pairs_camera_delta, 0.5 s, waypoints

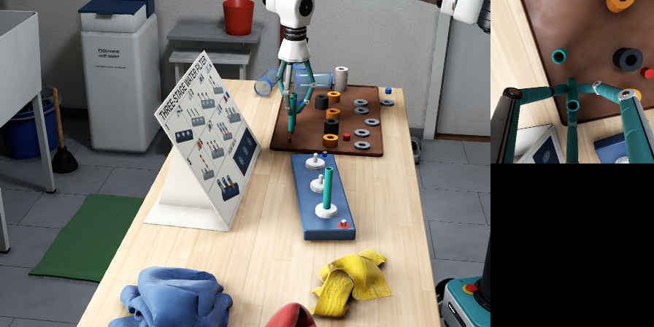R 129 -147 1924, 0 89 45, 62 36 -70, 12, tips 0 -13 199, 11 6 200, -11 6 200. Base. Camera 1642, 0 -89 -46

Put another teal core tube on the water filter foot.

position x=+11 y=-16 z=-93 rotation rx=+0.0 ry=+0.0 rz=+0.0 grip=-12 thumb thumb_x=+0 thumb_y=+5 thumb_z=-2 index index_x=-7 index_y=-5 index_z=-3 middle middle_x=+8 middle_y=-5 middle_z=-3 | base forward=+0 left=+0 turn_left=+0.0
